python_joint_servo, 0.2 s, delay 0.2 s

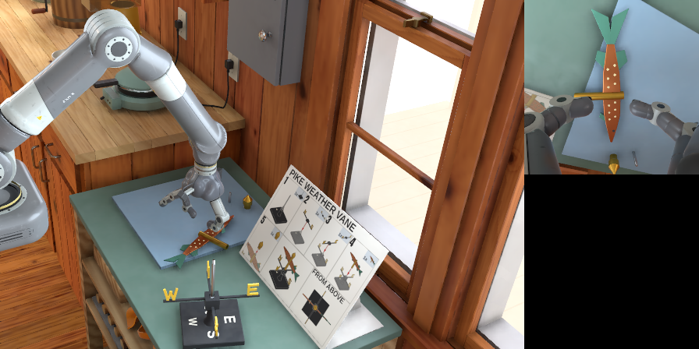R joints 10 43 8 105 -16 39 -120, 589 -20 844, -2 4 -100, -36 93 4, 46, tips 0 -36 158, 30 125 157, 0 33 160, -30 125 157. Torso joints 787. Base. Camera -104 -1378 1979, 46 71 -54, 86 -51 7
arm.servo_j([0.170, 0.747, 0.142, 1.833, -0.283, 0.688, -2.089])
arm.gripper.move(0.046)
arm.move_thumb(0.000, -0.036, 0.158)
arm.move_index(0.030, 0.125, 0.157)
arm.move_middle(0.000, 0.033, 0.160)
arm.move_ring(-0.030, 0.125, 0.157)
torso.move(0.787)
base.move(0.000, 0.000, 0.000)

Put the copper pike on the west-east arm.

arm.servo_j([0.155, 0.826, 0.133, 1.806, -0.257, 0.628, -2.147])
arm.move_middle(0.000, 0.034, 0.160)
arm.move_ring(-0.030, 0.125, 0.156)
torso.move(0.788)
